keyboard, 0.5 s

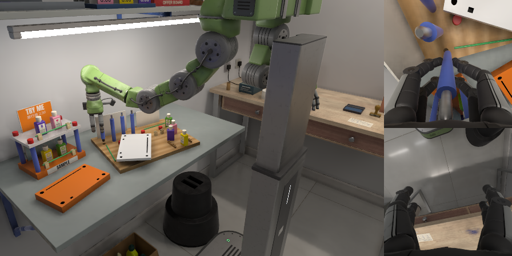R 642 551 1480, 0 100 0, -60 0 80, 126, tips 18 -74 147, 18 74 147, -18 74 147, -18 -74 147. L -421 576 1155, -1 100 0, 33 0 -94, 13, tips 18 13 146, 18 -16 146, -18 -6 143, -18 5 143. Base. Camera 677, 1 44 90, 100 -2 0

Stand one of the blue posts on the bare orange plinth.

L> a4 r8 s83 e45 x13 thumb 0 1 1 index 0 -1 1 middle 0 -1 1
